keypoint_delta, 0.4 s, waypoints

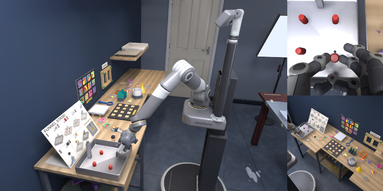R -151 886 1013, -46 88 9, 25 3 97, 18, tips 0 -22 177, 30 29 178, 0 18 175, -30 -25 119. Base. Camera 951, 0 43 90, 100 -1 0

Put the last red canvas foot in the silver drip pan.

R485521510502498504494500475t500513495i500500501m500485494r500500501
